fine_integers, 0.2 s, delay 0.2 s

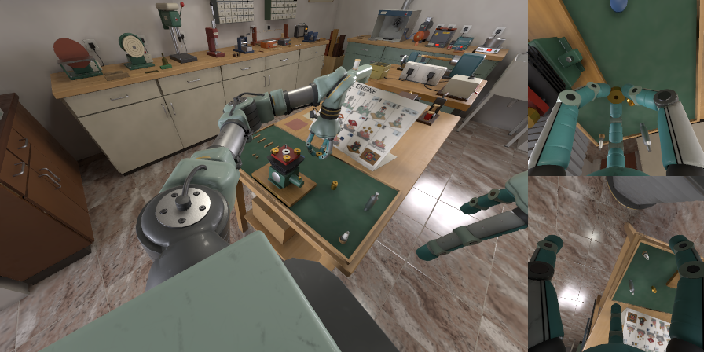R 383 -3 292, 0 0 -100, 0 100 0, 142, tips 0 -82 147, 71 41 147, -71 41 147. L 522 417 132, 0 0 -100, 96 29 0, 18, tips 0 17 146, 14 -8 146, -15 -9 147. Base. Head 59 45. Camera 69 72 539, 37 61 -71, 85 -52 0
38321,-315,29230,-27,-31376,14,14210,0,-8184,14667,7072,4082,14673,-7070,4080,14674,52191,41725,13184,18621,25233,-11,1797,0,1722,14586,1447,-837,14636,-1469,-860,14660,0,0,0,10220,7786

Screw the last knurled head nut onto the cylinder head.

38303,-311,29226,-25,-31387,10,14210,0,-8180,14669,7068,4079,14675,-7068,4079,14675,49917,43336,17157,10061,29774,-113,337,0,750,14116,118,-66,13899,-48,-82,13915,5,-7,-3,10212,7788
